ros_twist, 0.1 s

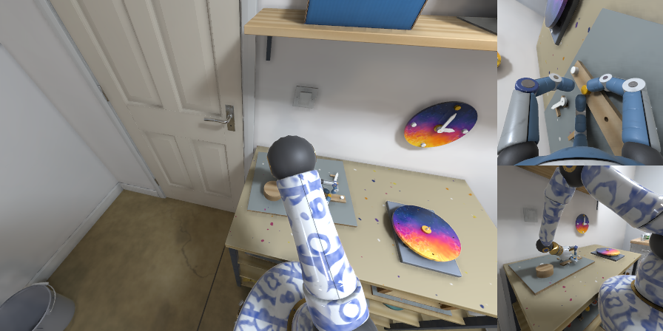R 514 -48 36, 8 -88 -47, -5 47 -88, 21, tips 0 -18 133, 16 11 133, -16 11 133. Base. Camera 17 171 685, 65 17 -74, 25 -97 0

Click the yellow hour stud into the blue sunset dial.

twist: {linear: {x: 0.001, y: 0.001, z: 0.045}, angular: {x: 0.00, y: 0.00, z: 0.00}}
gripper: {position: 0.022}
thumb: {thumb_x: 0.000, thumb_y: 0.000, thumb_z: 0.000}
index: {index_x: 0.001, index_y: -0.010, index_z: -0.009}
middle: {middle_x: 0.004, middle_y: -0.017, middle_z: -0.008}
cmd_vel: {linear: {x: 0.000, y: 0.000}, angular: {z: 0.00}}
